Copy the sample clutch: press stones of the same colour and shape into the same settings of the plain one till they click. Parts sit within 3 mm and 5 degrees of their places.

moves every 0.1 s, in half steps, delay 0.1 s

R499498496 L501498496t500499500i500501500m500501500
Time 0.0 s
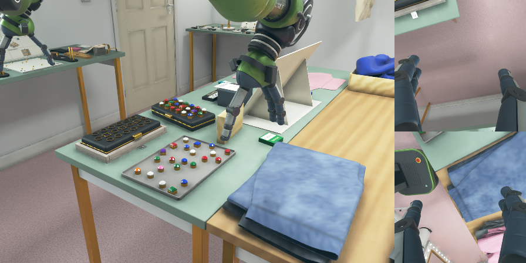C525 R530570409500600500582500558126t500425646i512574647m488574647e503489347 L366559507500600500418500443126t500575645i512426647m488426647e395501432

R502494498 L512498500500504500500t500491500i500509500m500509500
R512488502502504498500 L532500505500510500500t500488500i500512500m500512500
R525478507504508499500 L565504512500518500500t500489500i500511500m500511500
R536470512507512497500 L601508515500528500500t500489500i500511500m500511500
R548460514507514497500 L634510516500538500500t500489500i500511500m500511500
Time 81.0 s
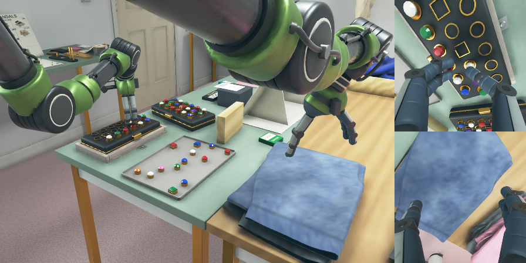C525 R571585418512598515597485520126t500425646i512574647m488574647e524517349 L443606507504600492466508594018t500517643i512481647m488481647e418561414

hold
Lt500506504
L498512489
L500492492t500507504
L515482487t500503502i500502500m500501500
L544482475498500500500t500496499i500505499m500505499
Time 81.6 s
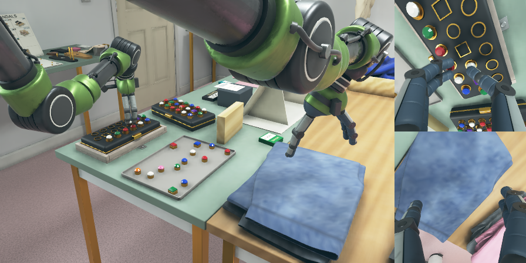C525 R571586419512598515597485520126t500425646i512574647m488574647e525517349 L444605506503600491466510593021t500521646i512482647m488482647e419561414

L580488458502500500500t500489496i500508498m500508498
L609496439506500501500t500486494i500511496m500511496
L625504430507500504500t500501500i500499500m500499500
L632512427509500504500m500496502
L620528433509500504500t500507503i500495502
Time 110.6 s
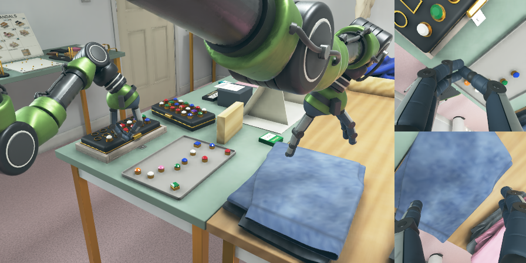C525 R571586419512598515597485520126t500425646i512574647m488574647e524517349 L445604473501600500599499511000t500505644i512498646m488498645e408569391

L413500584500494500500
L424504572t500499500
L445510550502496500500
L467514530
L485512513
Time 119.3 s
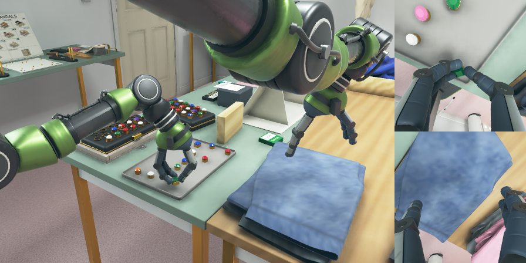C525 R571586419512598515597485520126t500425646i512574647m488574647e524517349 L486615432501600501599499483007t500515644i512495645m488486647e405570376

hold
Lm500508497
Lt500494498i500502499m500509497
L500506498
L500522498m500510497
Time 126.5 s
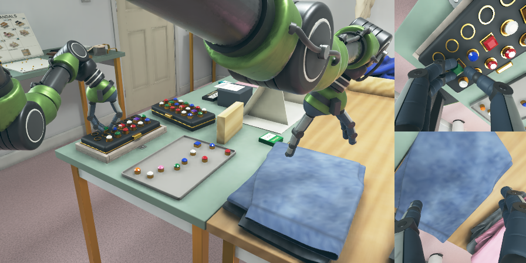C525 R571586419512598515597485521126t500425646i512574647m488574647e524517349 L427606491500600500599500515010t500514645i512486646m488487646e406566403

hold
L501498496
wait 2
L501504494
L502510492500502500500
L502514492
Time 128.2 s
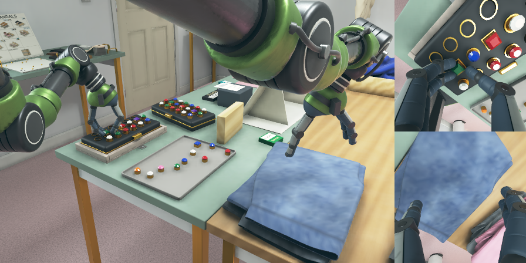C525 R571586419512598515597485521126t500425646i512574647m488574647e524517349 L428609490500600500599500514017t500518645i512483646m488484646e406567402

L461470492497500522500t500501500
L463498492498500520500i500499500m500498500
L478518495t500501500
L491530494
L498534491500500502500
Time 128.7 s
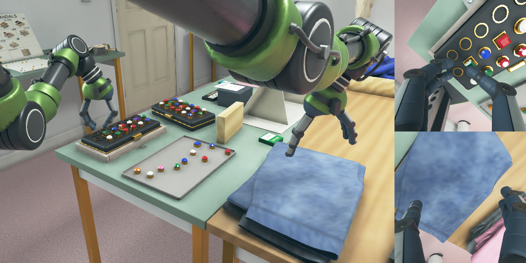C525 R571586419512598515597485520126t500425646i512574647m488574647e524517349 L422604489490600499599510513021t500519645i512481646m488481646e406566403

L500526492t500501501
Lt500503502
Lt500505503
L495520493t500506503
Lt500508503
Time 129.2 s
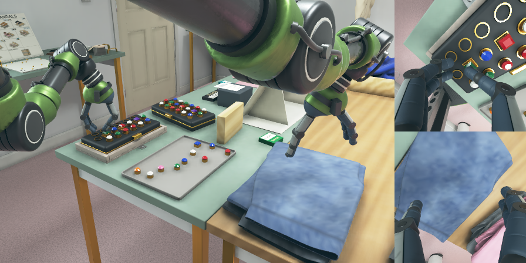C525 R571586418512598515597485520126t500425646i512574647m488574647e525517349 L423606489490600500599509513017t500516643i512481646m488481646e406567402

Lt500508504
L495508495t500509504
L496486497t500510504
L511476488t500503502i500501500m500501500
L536476467498500500500t500497499i500504499m500504499
L564484438500500498500t500491497i500505499m500505499
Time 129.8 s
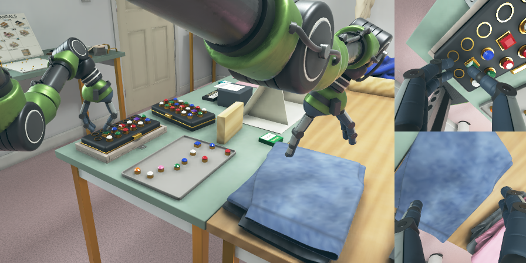C525 R571586419512598515597485521126t500425646i512574647m488574647e525517349 L422605489490599499599510513024t500522646i512481646m488481646e406567402

L585492414501498496500t500499500i500499501m500500501
L596498402501498494500m500498501
L601502399501498494500i500497501
L603506397502498492500
L605506397500498492500
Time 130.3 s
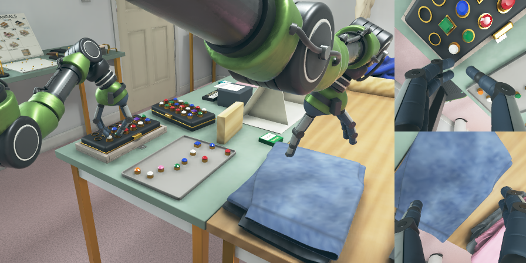C525 R571586419512598515597485520126t500425646i512574647m488574647e524517349 L441603471492600500599508514020t500519646i512482647m488482647e408570386

L605510397500498492500
L603516397500498492500
L593528405502498492500
L578540420502498492500
L555546442501498494500
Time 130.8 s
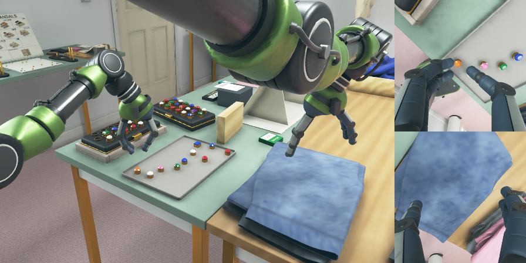C525 R571586419512598515597485521126t500425646i512574647m488574647e524517349 L461606452497600500599503516020t500519646i512481647m488482647e405570376

L532546466499498494500
L514534482
hold
hold
hold
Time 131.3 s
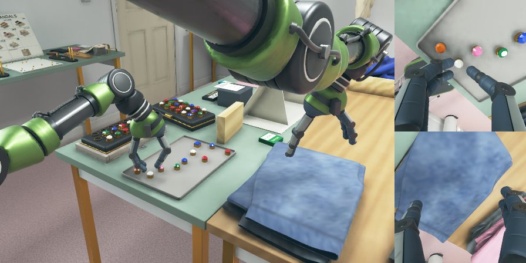C525 R571586419512598515597485521126t500425646i512574647m488574647e524517349 L468614445500600500599500517020t500519646i512481647m488482647e402570371

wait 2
L500498500
L500500502
hold
L498500500
hold
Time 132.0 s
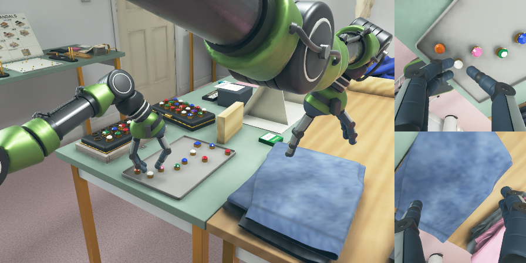C525 R571586419512598515597485520126t500425646i512574647m488574647e524517349 L468615445500600500599500517020t500519646i512481647m488482647e402570371

hold
L499514496
L499530496t500495500i500504500m500504500
L499534496i500505500m500505500
L499526496t500495500i500505500m500505500
Lt500495500i500505500m500505500
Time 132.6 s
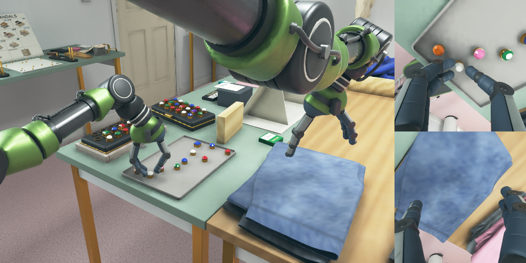C525 R571586419512598515597485520126t500425646i512574647m488574647e524517349 L468618445500600500599500517014t500516646i512484647m488484647e401570371

Lt500495500i500505500m500505500
Lt500499500i500501500m500501500
L498498498t500495497i500504498m500504498
L498482500t500490495i500508497m500507497
L498460502t500486494i500510496m500510496
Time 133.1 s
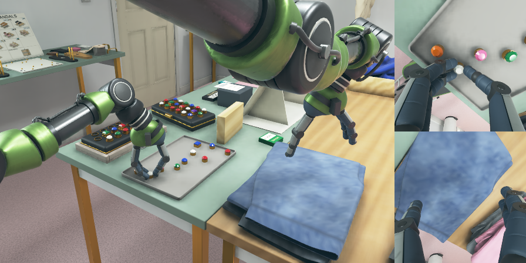C525 R571586419512598515597485520126t500425646i512574647m488574647e524517349 L468620444500600500599500517008t500513646i512487647m488488647e401570371

L494436519t500488495i500510496
L486424540500498500500i500511496m500510496
L476428575500496500500t500493497i500508497m500507497
L466442603
L460462622500496500500
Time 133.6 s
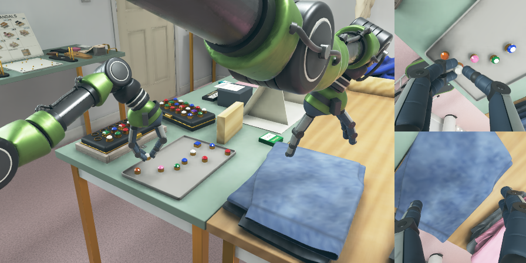C525 R571585419512598515597485520126t500425646i512574647m488574647e524517349 L466607452501600500598499518007t500512645i512487647m488488647e404570375

L456476630
L456486634502496500500
L456492634502496500500
L458494634502496500500
L458496634502496500500t500491496i500509496m500508497
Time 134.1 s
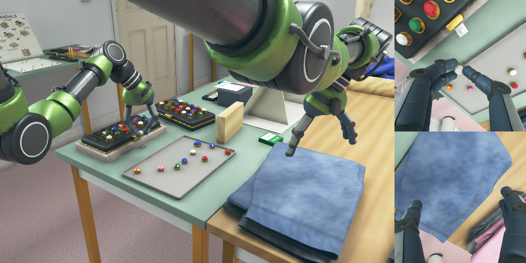C525 R571586419512598515597485520126t500425646i512574647m488574647e524518349 L457604480501600500598499521007t500512645i512487647m488488646e411568394

L458496634502496500500t500490496i500510496m500509497
L458496632502496500500t500488495i500511496m500510496
L456496632502496500500
L458496630502496500500
L461498619502496500500
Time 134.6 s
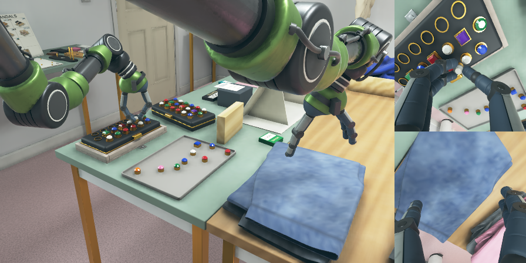C525 R571586419512598515597485520126t500425646i512574647m488574647e524518349 L448604508501600500597499523006t500512645i512488647m488489646e414560418

L467502599502496500500
L475508570
L485514542
L492510519
hold
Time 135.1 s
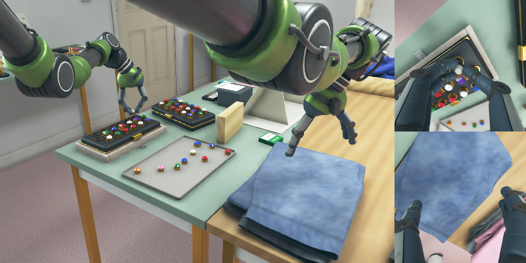C525 R571586419512598515597485521126t500425646i512574647m488574647e524518349 L443606526501600500597499525006t500512645i512488647m488489646e413549435

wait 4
L501498496
hold
hold
L501506496
L499514496
L499518496
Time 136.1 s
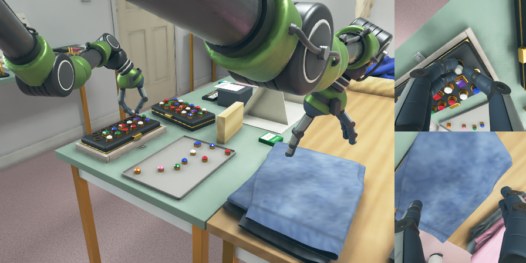C525 R571586419512598515597485521126t500425646i512574647m488574647e524518349 L443607526500600501597499525006t500512645i512488647m488489646e413549435

L499514496t500492497i500508497m500507497
Lt500497499i500503499m500503499
Lt500501500i500499500m500499500
Lt500502500i500498500m500498500
L500494498t500503500i500496500m500496500
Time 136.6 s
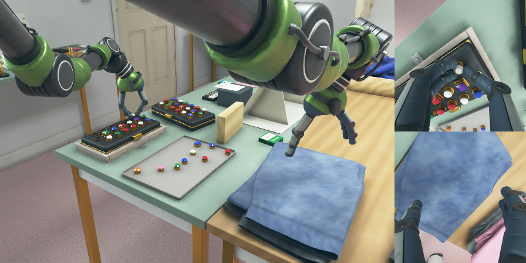C525 R571586419512598515597485520126t500425646i512574647m488574647e524518349 L443609526500600501597499525009t500514645i512487647m488488647e413549435

L498474498t500504500i500495500m500495500
L496452497500500502500t500505500i500494500m500494500
L479452492496498511500i500497500m500496500
L464470486494498521500m500498500
L468496487494500521500
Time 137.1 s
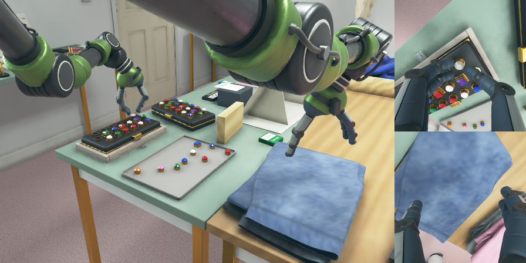C525 R571586419512598515597485521126t500425646i512574647m488574647e524518349 L441603526497600500597503526020t500519645i512481647m488482646e413549435

L481516492
L495530493
L498534491
L498526491
L496524491
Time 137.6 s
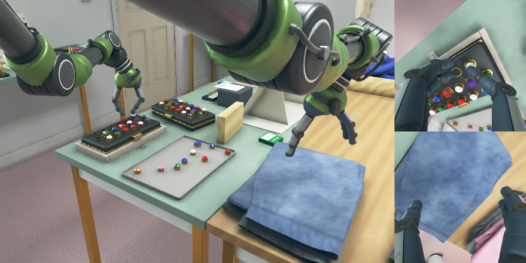C525 R571586419512598515597485520126t500425646i512574647m488574647e524518349 L438605525490599498596510525019t500518644i512481647m488481646e414549436

Lt500504502
Lt500505503
hold
Lt500507504
L495508493t500508504
L495486497
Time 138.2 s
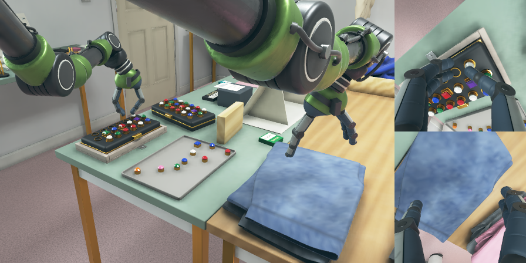C525 R571586418512598515597485520126t500425646i512574647m488574647e524517349 L438606525491600499596509525017t500516644i512481647m488481646e414549436

L511476488t500509504
L538476467500500500500
L568482441t500501500
L591490417503500496500t500496498
L606496406501500496500
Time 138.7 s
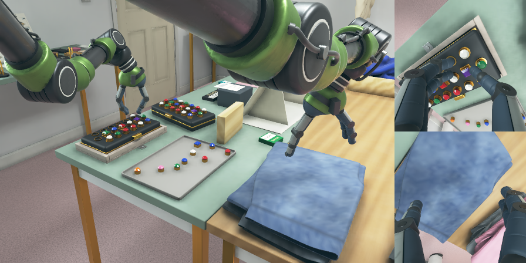C525 R571586419512598515597485521126t500425646i512574647m488574647e524518349 L447603517491600498596510525024t500523647i512481647m488481646e416553429

L612500403501500496500
L612502403501500496500
L612502403501500494500
L613500401
L613500399501500494500t500499500
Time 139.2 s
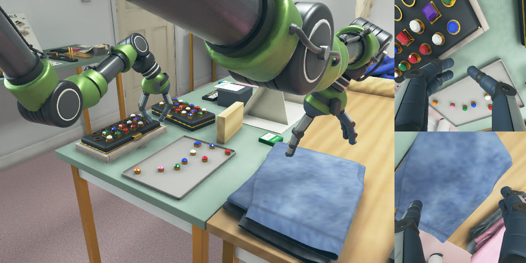C525 R571586419512598515597485521126t500425646i512574647m488574647e524518349 L468603500493600499596507525022t500520646i512481647m488481646e421559418

L613500399501500494500
L613502399501500494500
L612508403499500494500
L610516403499500494500
L600528411501500494500
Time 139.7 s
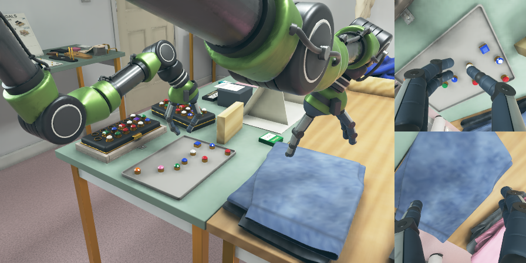C525 R571586419512598515597485520126t500425646i512574647m488574647e524518349 L494605477497600500597503525021t500520646i512481647m488481646e427563405

L585540424501500494500
L560546445
L536544467501500496500
L516534483
hold
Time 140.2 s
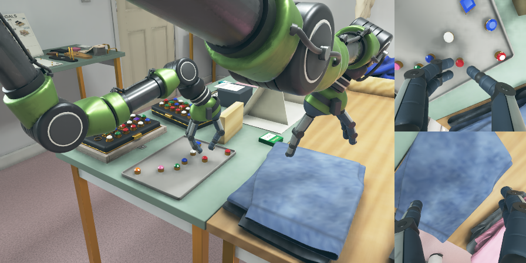C525 R571586419512598515597485520126t500425646i512574647m488574647e524518349 L506613467499600500597500525021t500520646i512481647m488481646e429564401

hold
hold
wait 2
L498516500
L498530500t500495500i500504500m500504500
L498534500t500494500i500505500m500505500
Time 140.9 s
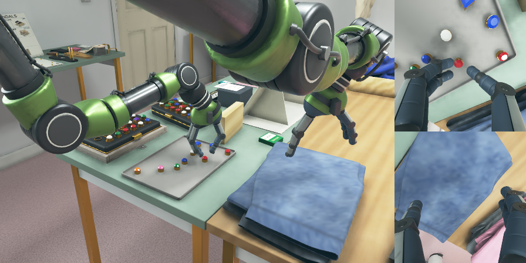C525 R571586419512598515597485520126t500425646i512574647m488574647e524518349 L507616466500600500597500525021t500519646i512481647m488482646e428564400

L498526498t500494500i500505500
Lt500494500i500505500m500505500
Lt500494500i500505500m500505500
L498500498t500498499i500501500m500501500
L498498498t500494497i500504498m500504498
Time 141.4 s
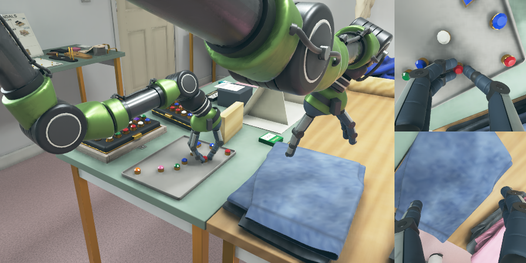C525 R571586419512598515597485520126t500425646i512574647m488574647e524518349 L507620467500600501597500525008t500513647i512487647m488487647e428564400

L498482498t500489494i500508496m500507496
L496460501t500487494i500510496m500509496
L481434510
L462422525i500510496m500509496
L435426548
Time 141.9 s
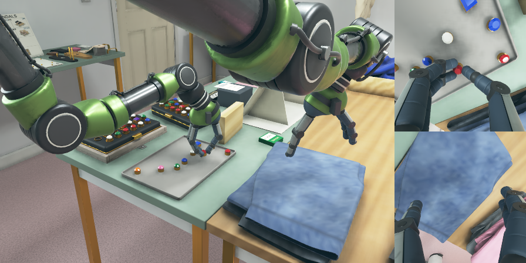C525 R571586419512598515597485521126t500425646i512574647m488574647e524518349 L504612468500600501597500526006t500511645i512487646m488487646e428564400

L413442566
L396460578
L389476583
L386486586
L386492586
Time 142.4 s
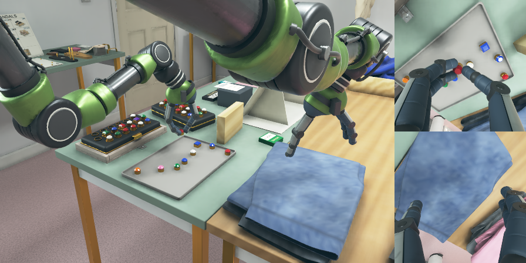C525 R571586419512598515597485521126t500425646i512574647m488574647e524518349 L486604482500600500597499525006t500511645i512487646m488487646e424564405

L386496586
L384498584
L386498585
L386498585
L386498585
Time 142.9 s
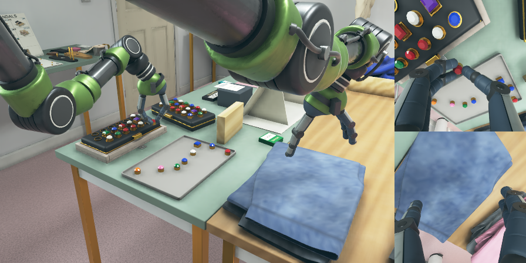C525 R571586419512598515597485520126t500425646i512574647m488574647e524518349 L460603502500600500597500525006t500511645i512487646m488487646e417561416

L386498585
L398500577
L413502564
L438508544
L460514526
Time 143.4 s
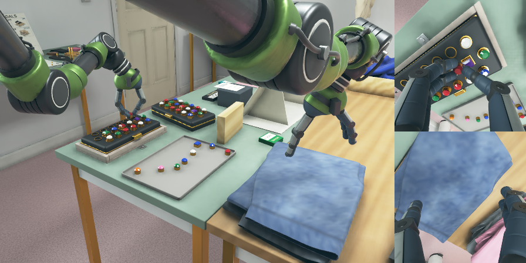C525 R571586419512598515597485521126t500425646i512574647m488574647e524518349 L442604517500600500597500525006t500511645i512487646m488487646e412556426

L481512510
hold
hold
L498498498
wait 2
L499508496
